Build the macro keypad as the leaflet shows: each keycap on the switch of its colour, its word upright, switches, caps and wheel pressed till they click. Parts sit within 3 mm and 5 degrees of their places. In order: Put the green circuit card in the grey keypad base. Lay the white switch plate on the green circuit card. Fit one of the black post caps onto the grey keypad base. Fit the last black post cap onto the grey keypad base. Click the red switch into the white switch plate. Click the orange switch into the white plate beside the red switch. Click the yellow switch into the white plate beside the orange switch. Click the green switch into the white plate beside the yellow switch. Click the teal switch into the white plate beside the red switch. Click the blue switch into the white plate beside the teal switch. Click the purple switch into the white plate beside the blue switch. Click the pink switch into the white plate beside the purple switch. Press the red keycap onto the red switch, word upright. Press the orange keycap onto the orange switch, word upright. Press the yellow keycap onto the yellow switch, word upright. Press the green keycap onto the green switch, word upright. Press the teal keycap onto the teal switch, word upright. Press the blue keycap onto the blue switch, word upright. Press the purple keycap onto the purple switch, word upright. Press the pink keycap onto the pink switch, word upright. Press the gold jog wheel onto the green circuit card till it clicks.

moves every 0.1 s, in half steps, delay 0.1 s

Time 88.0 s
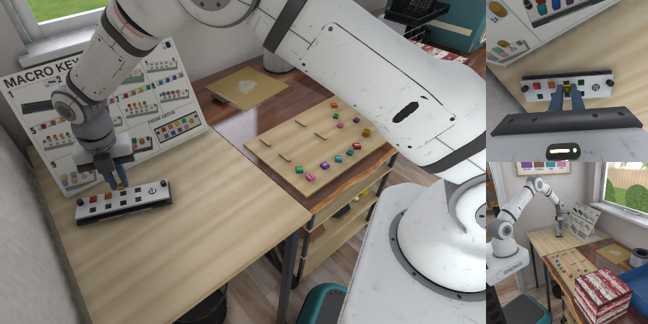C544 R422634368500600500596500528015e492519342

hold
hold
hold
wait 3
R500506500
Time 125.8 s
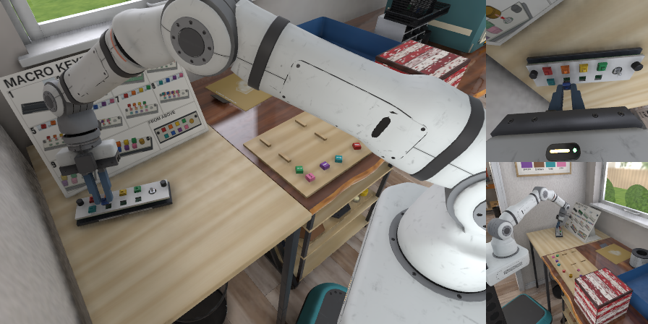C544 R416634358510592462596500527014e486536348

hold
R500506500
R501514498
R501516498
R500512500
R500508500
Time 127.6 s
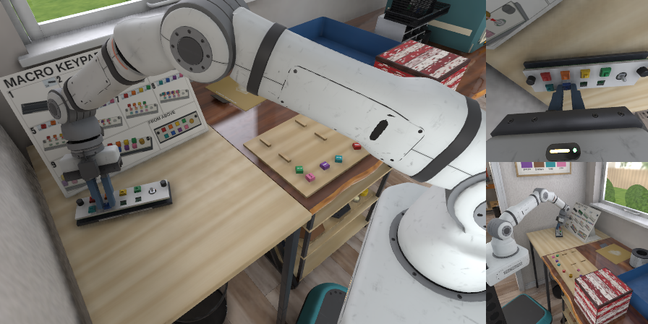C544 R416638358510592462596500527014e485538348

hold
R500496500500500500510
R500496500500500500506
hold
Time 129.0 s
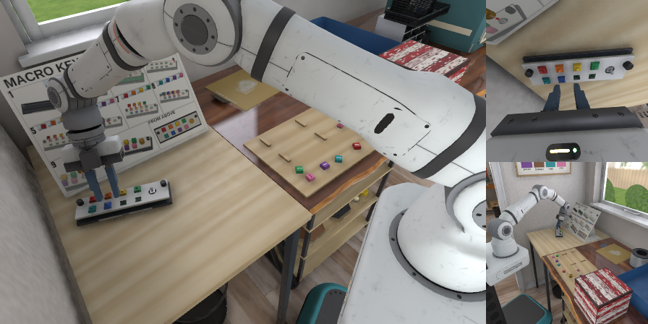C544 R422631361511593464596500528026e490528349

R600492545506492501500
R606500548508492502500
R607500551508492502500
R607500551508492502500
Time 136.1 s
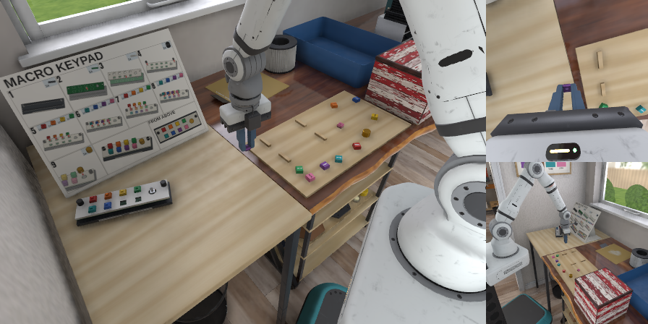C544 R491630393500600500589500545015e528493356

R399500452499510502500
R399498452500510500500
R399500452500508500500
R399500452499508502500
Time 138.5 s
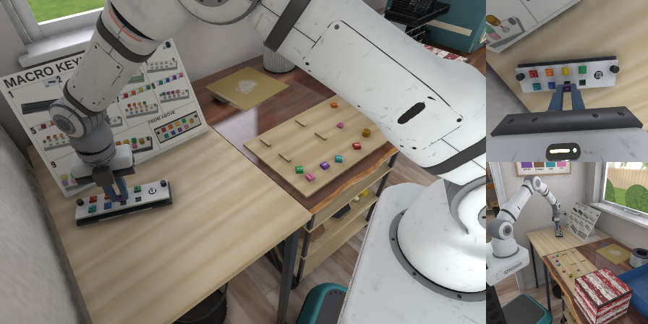C544 R424635360500600500596500527015e493516338

R500516500
R500512500
R500508500
R500510500
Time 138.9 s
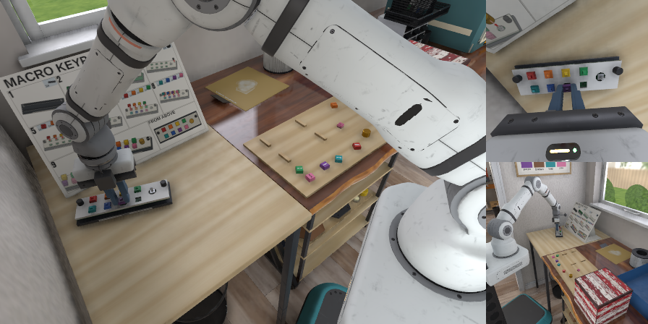C544 R424638360500600500596500527015e492518338

R500512500
R500518500
R500520500
R500526500
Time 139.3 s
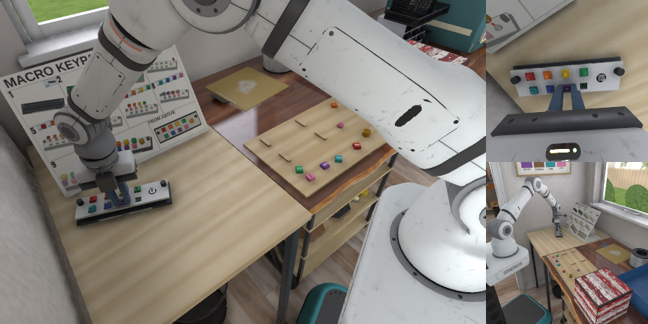C544 R424639360500600500596500527015e491519339

R500526500
hold
R500526500
hold
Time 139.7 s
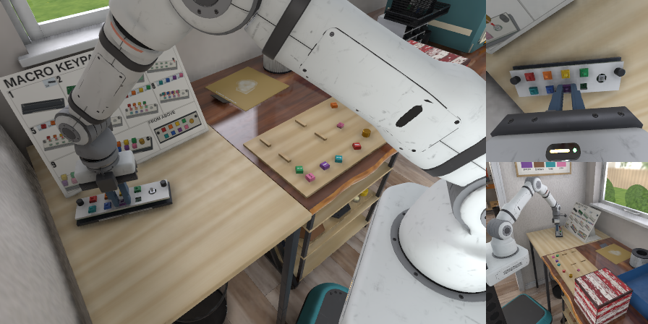C544 R424639361500600500596500527015e491519339

R500524500
R500510500
R500498500
R500494500
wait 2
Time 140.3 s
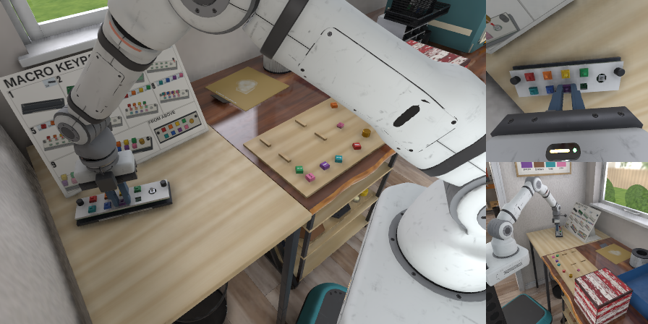C544 R424639361500600500596500527015e492519339

R500496500502500501510
R500496500502500501505
hold
hold
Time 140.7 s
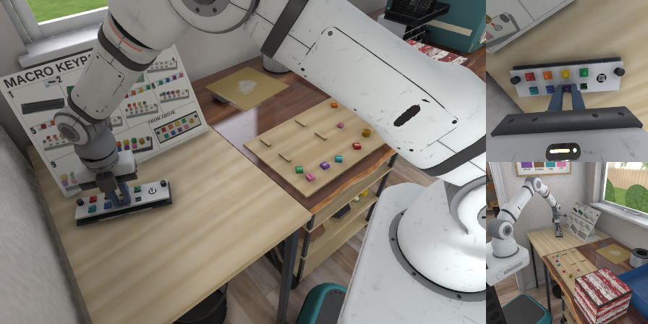C544 R424638361500600500596500527020e492518338

hold
hold
R502482501
R507466504500500500506
R533460515500496500500
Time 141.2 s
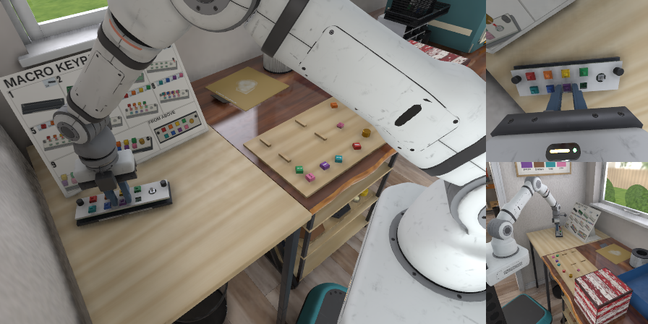C544 R424636361500600500596500527020e493516338

R563466530500492500500
R588478543500490500500
R600492547500490500500
R605500550501488498500
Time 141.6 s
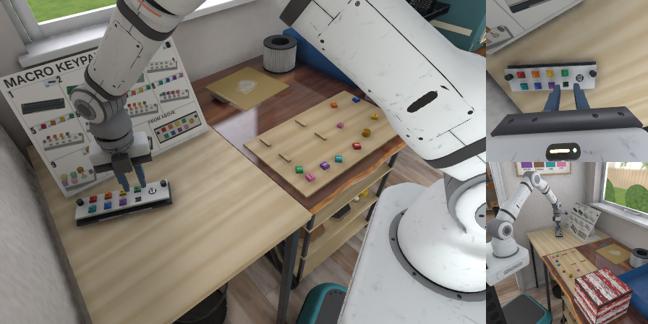C544 R438630368499600500595501532026e503506342

R605500550501488498500
R607500551501488498500
R607500551499488497500
R604500552498488499500
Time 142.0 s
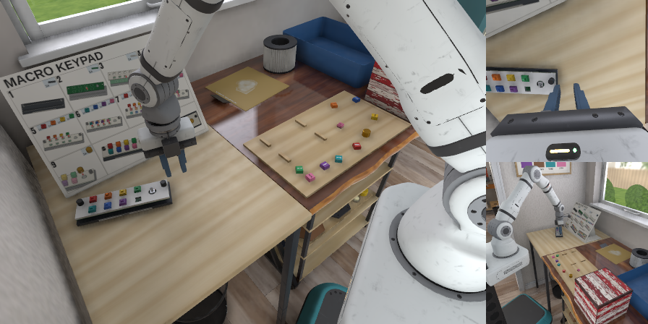C544 R460630378500600500592500540026e513499348

R604500552500490500500
R607500551501490498500
R607500551501488498500
R607500551501488498500
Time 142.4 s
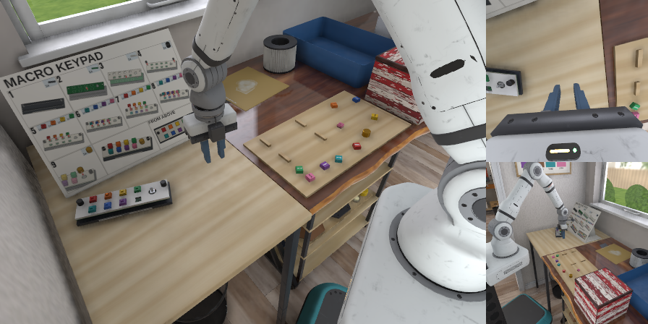C544 R482630389500600499588501547026e525494355

R607500551501488498500
R605500550501488498500
R604500552501488498500
R606500553501490498500
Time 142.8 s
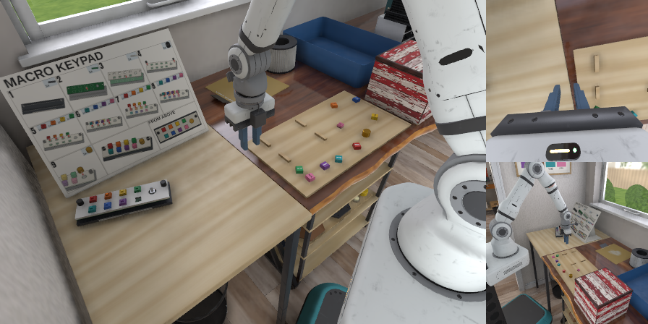C544 R504630400500600499583501555026e536491362

R606500553501490498500
R607498551501488498500
R605498550501488498500
R607500551501488498500
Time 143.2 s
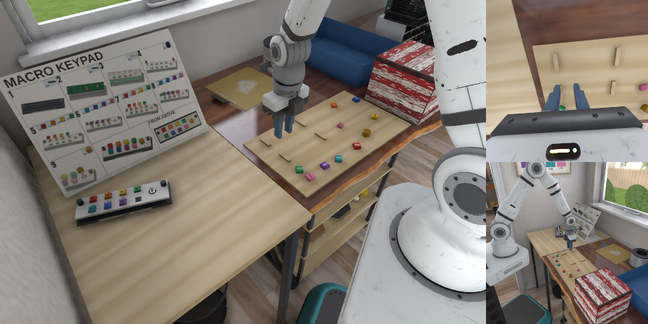C544 R526630410500600499579501562026e548491368

R606500553501488498500
R604500552501490498500
R602500551501490498500
R593506546501490498500
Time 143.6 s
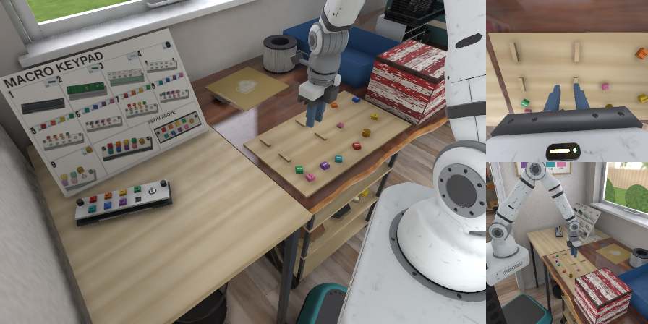C544 R548630421500600500573501568026e561492373

R580512541501490498500
R561520531
R542524523501496498500
R523526512
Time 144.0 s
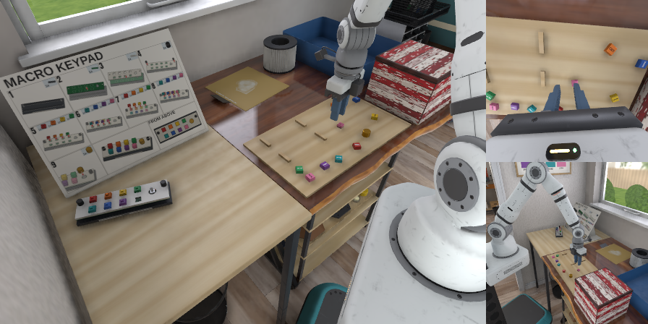C544 R563633429500600500569500572026e568496379

R509520505
hold
R500502500
hold
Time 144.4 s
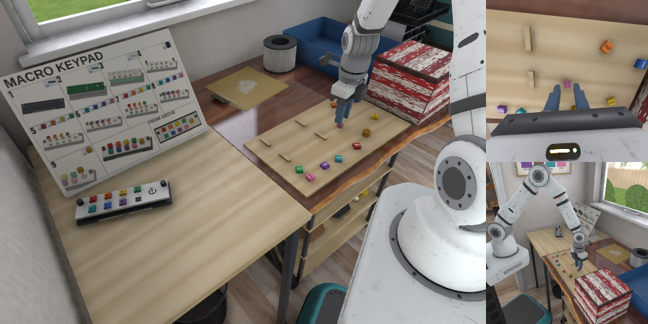C544 R565636430500600500569500573026e568498381

hold
hold
R500508500500496500500
R502516501
R502520501500496500500
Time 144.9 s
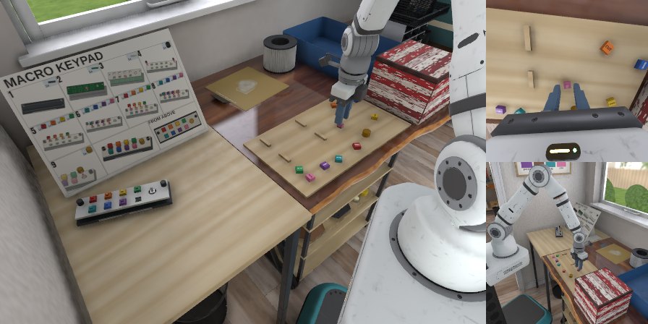C544 R565638430500600500567500574026e568499382

R500518500
R500512500
R500508500
hold
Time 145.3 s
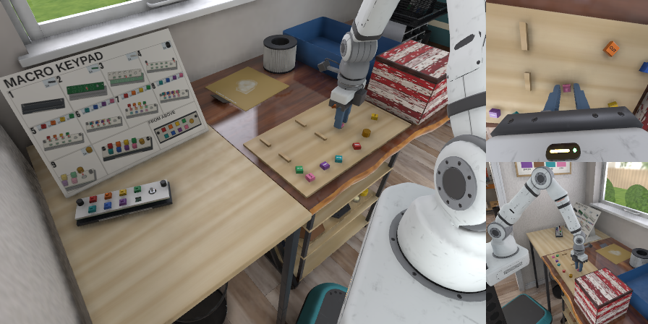C544 R565641430500600500567500575026e568500384

hold
R500500500500500500474
hold
hold
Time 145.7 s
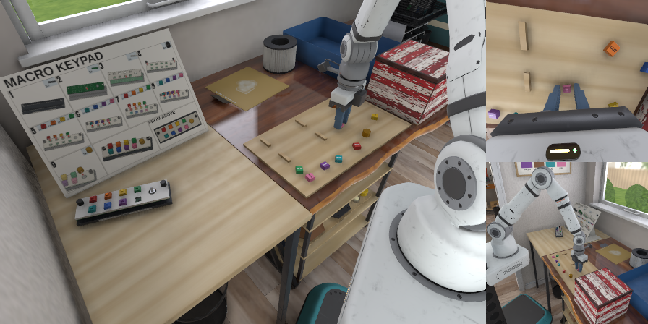C544 R565641430500600500567500575020e568501384

hold
hold
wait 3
R500482500
R495466497
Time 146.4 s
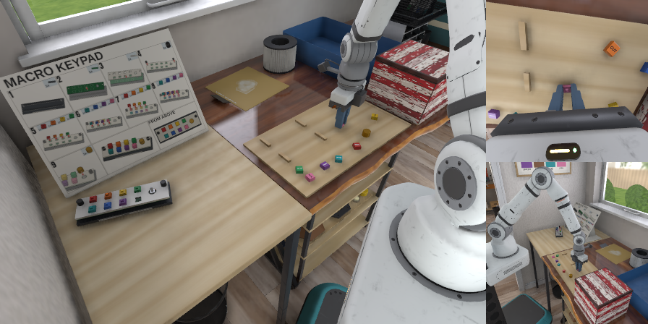C544 R565641430500600500567500575015e568500383

R479450489500504500500
R458448477499508502500
R430462466499510502500
R408482455500512500500
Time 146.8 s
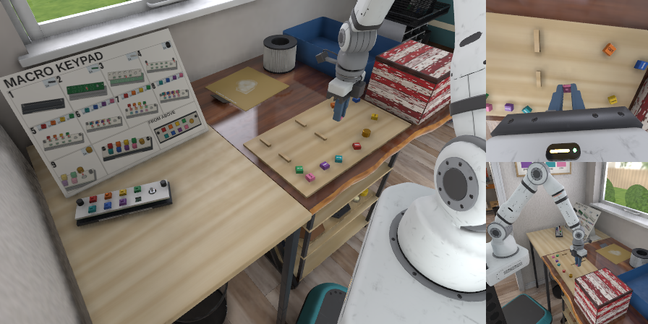C544 R559631427500600500569500572015e564493375

R399494452500512500500
R398498449499512502500
R400500450499512502500
R398500449499512502500
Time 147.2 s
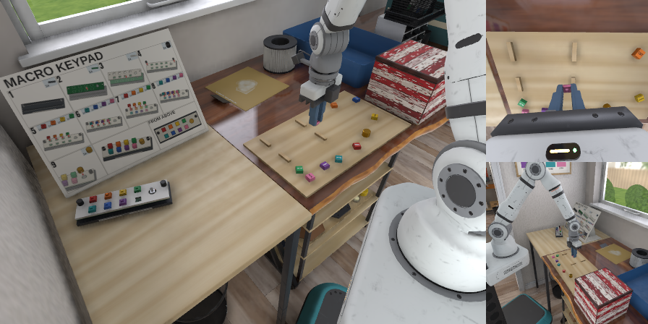C544 R538630416500600500576500565015e552491369

R398500449499512502500
R400500450499512502500
R400500450499512502500
R398500449499512502500
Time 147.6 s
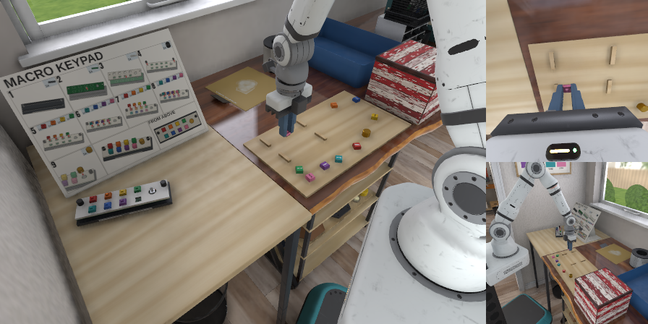C544 R517630406501600500581499558015e540491363

R398500449499512502500
R398500449499512502500
R399500452499512502500
R400500450499512502500
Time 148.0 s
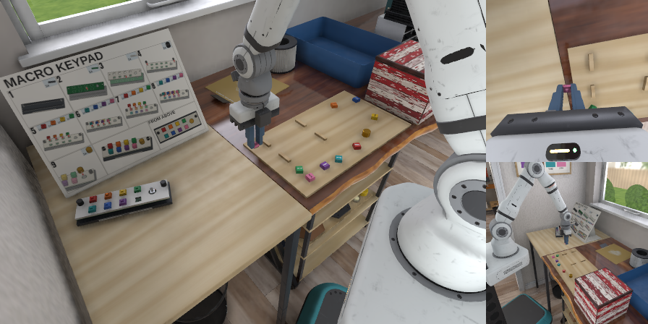C544 R496630395501600500586499551015e529492357

R400500450499512502500
R398500449499512502500
R398500449499512502500
R399498452499512502500
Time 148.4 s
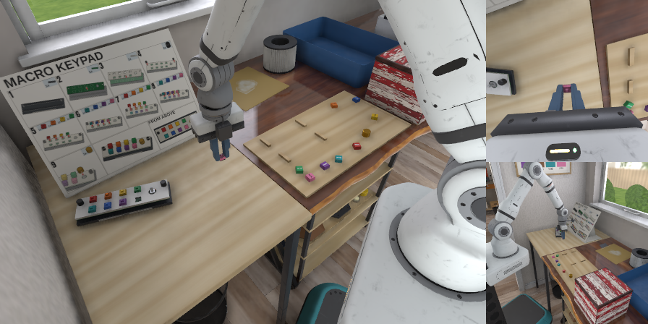C544 R475630384500600500590500543015e518496351

R399498452499512502500
R400500450499512502500
R401500448500512500500
R403500452500510500500
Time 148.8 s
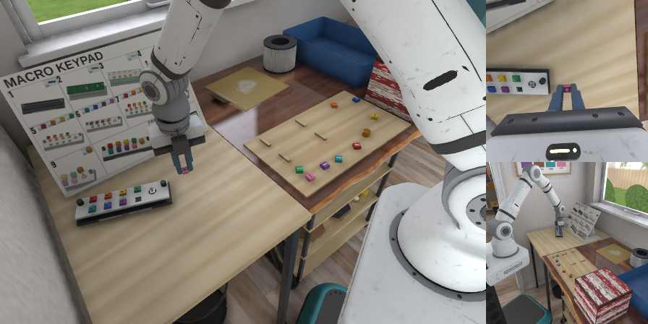C544 R454630374500600500594500535015e508502344

R414502458499510502500
R426506464499508502500
R441510470499506502500
R456514476499506502500
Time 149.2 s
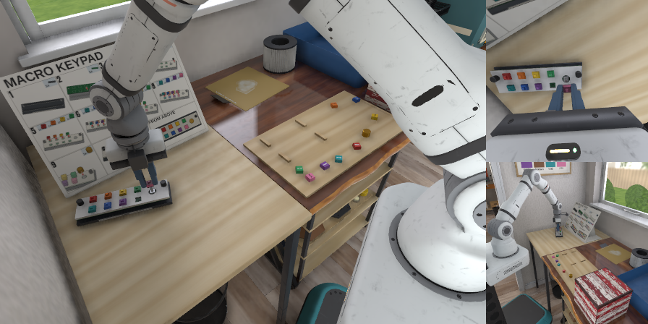C544 R437631365500600500596500529015e499509340

R475516487
R488514496
R497510501
hold
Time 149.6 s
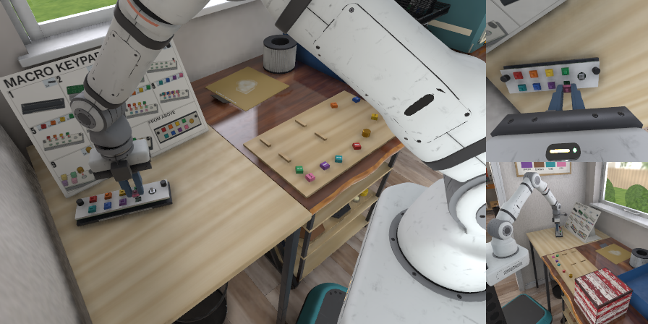C544 R432634363500600500596500526015e497512340

hold
hold
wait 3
R501506498
R501514498
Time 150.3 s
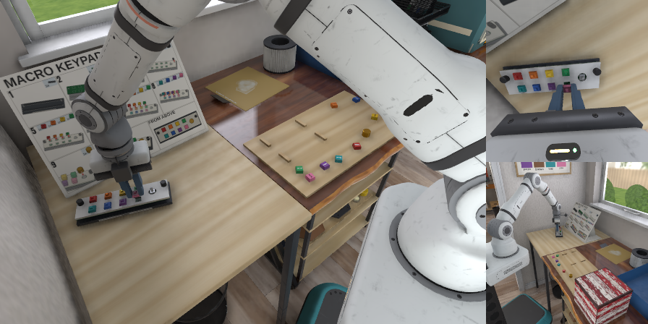C544 R432635363500600500596500526015e497512340

R500516500
R500512500
R500510500
R500510500
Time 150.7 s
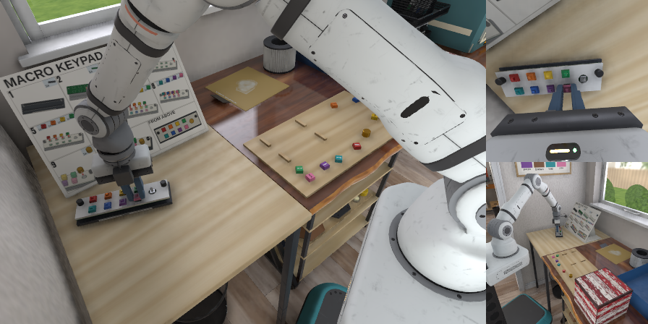C544 R432638363500600500596500526015e495514340

R500512500
R500514500
R500522500
R500526500
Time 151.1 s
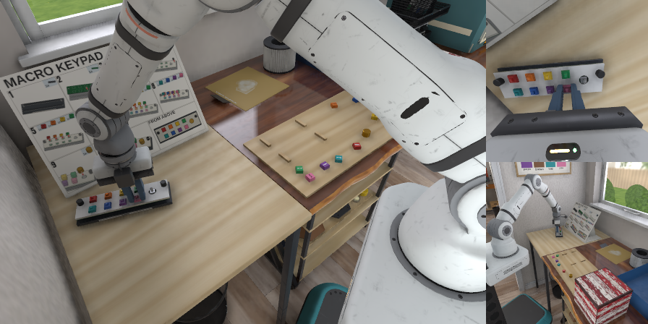C544 R432639363499600500596501526015e495514340

R500526500
hold
hold
R500510500
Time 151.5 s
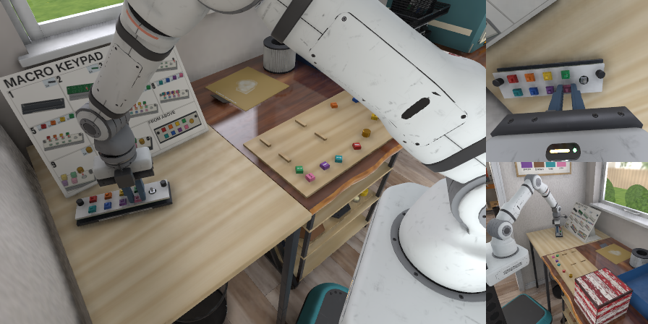C544 R432639363499600500596501526015e495515340

R500498500
R500494500
hold
hold
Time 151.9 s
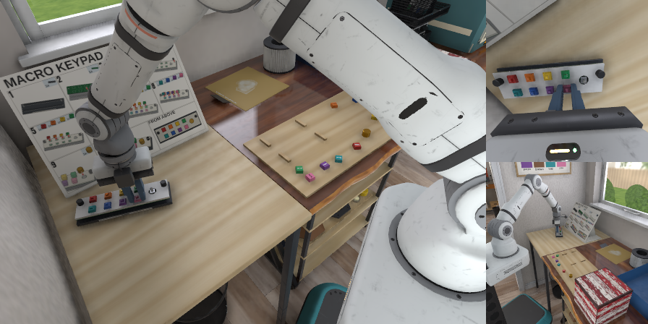C544 R432639363500600499596500526015e495514340

R500494500503500499510
R500494500503500499505
hold
hold
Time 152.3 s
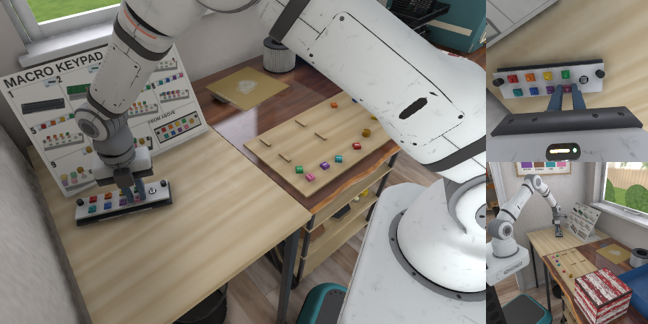C544 R432638363500600500596500526020e495514340

hold
hold
hold
R502486501
R506470501500498500509
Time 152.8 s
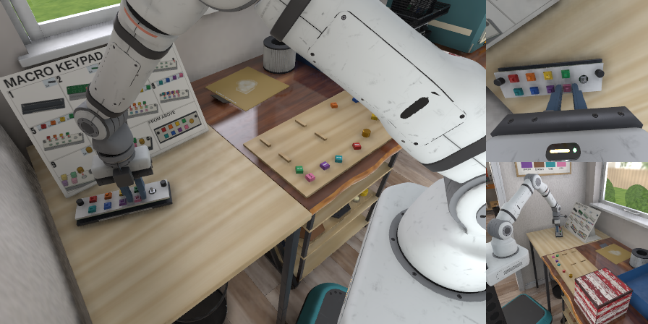C544 R432637363500600500596500526020e496513340

R529460509500492500500
R557466517500484500500
R584478525500476500500
R597490530500472500500
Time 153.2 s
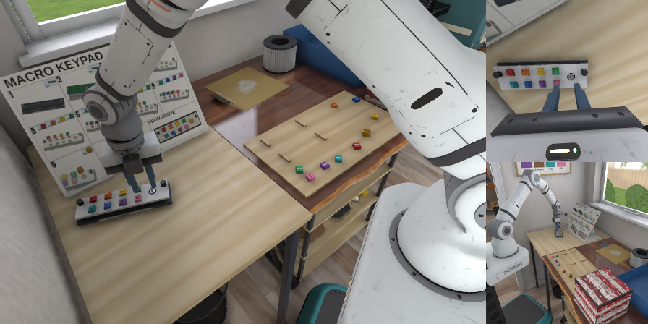C544 R442630366500600500593500537029e503504341

R605498532500470500500
R605500532500470500500
R605500532501470498500
R605500532501472498500
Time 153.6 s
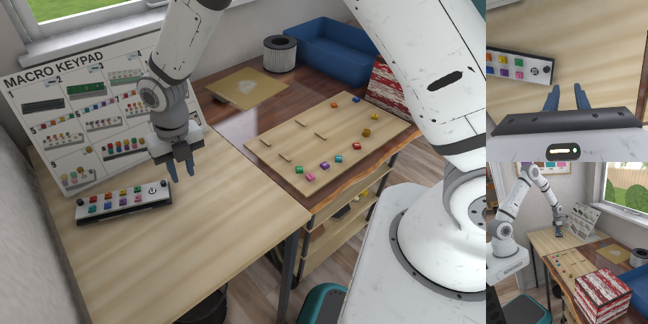C544 R464630373499600500583501556029e514496345

R604502534501472498500
R604500534501470498500
R605500532501470498500
R605500532501470498500
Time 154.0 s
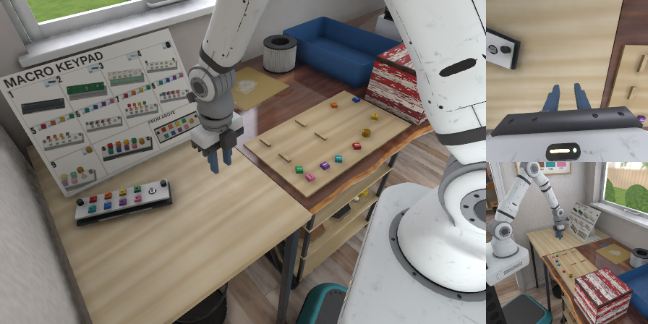C544 R486630380499600500569500572029e525491350

R605500532501470498500
R605500532501472498500
R605500532501472498500
R607500533501470498500
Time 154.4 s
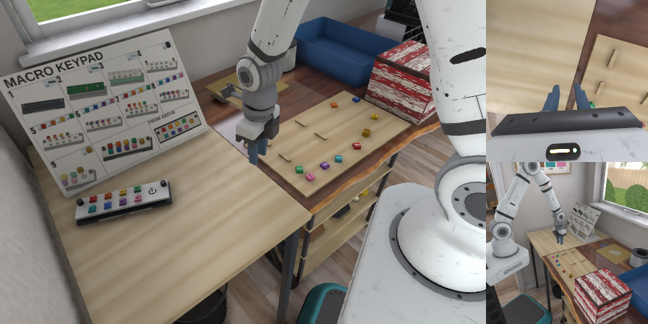C544 R508630387499600500552500585029e536487355

R606500535501470498500
R604500534501470498500
R604500534501470498500
R605500532501470498500
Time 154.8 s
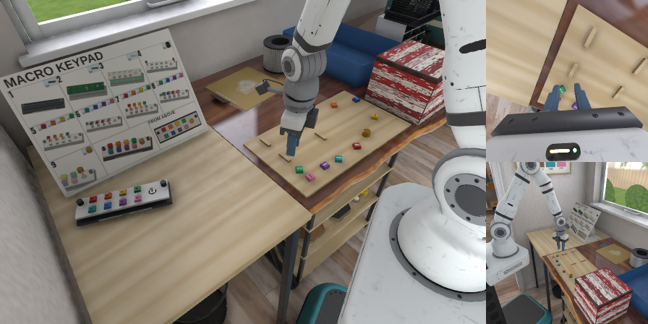C544 R530630394499600500532500595029e548486360

R607500533501472498500
R606500535501472498500
R604500534502472496500
R601502532500472496500
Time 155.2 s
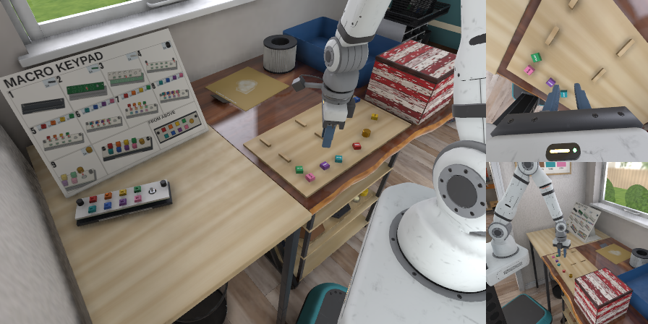C544 R552630401499600500512500599029e561485364

R589506528499474497500
R577512526501478498500
R558520520501484498500
R538526514501488498500
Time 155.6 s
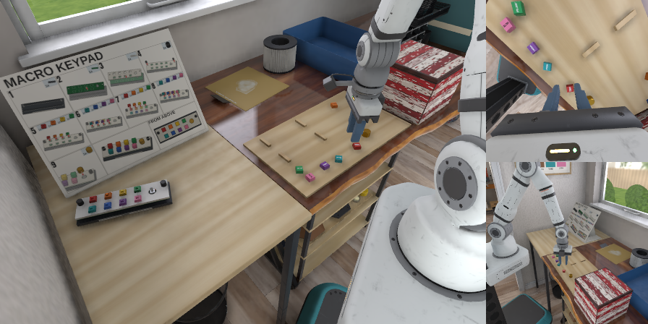C544 R568632406499600500496500600029e570488368

R519526508
R507520504
hold
hold
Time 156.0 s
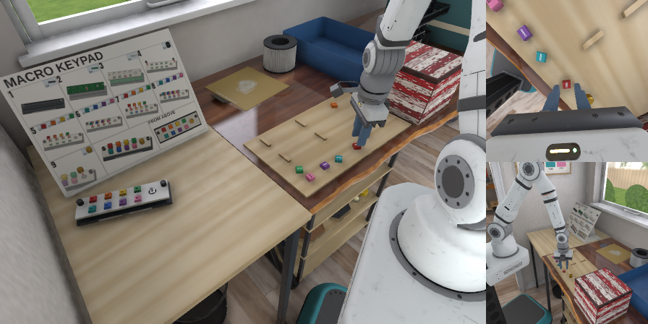C544 R571637407500600500493500600029e572490372

R500500500
hold
hold
R500508500
R499518497500498500500
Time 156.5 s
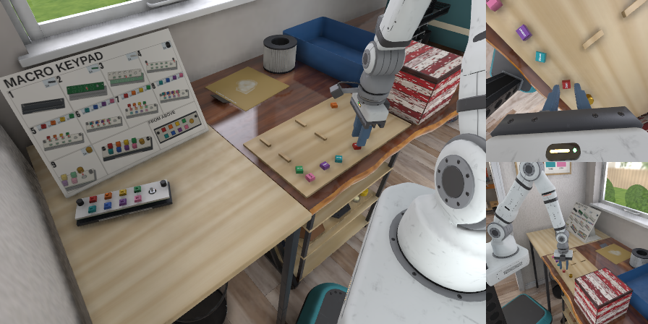C544 R571637406500600500493500600029e572491373

R499522497
R500518500
R500514500
R500508500
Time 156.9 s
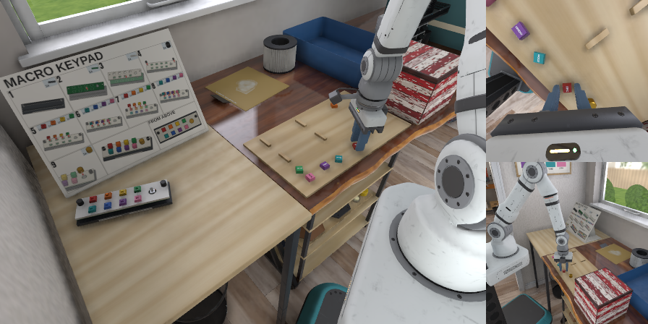C544 R571641406500600500492500600029e571493376

R500504500
hold
R500500500500500500471
hold
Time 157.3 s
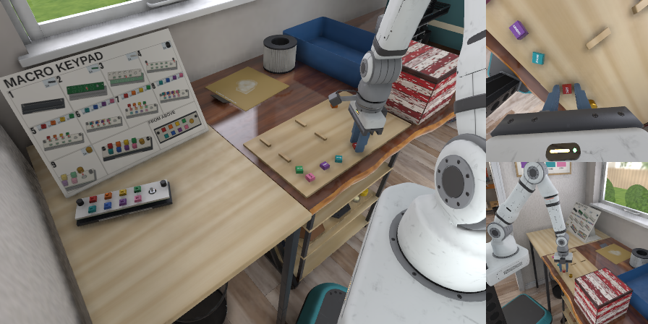C544 R571642406500600500492500600029e571494377

hold
hold
hold
hold
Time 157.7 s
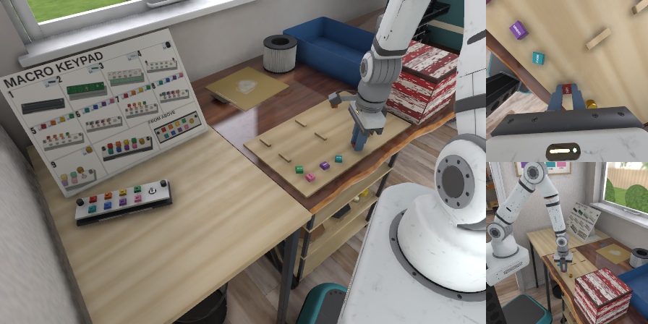C544 R571642406500600500492500600017e571494377

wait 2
R500484500
R496466498
R481450494
R457446488500498500500
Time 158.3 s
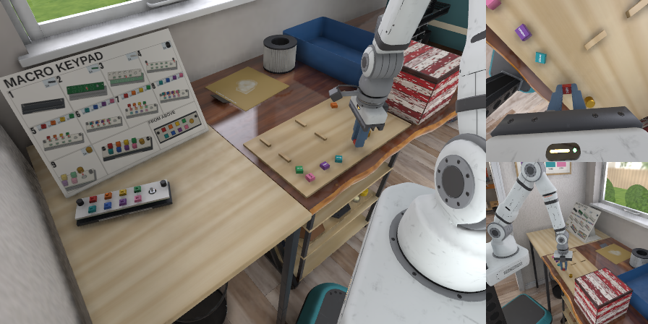C544 R569636406500600501493499600017e571490371

R426460481
R404478475497496501500
R393494474
R391498475499496502500
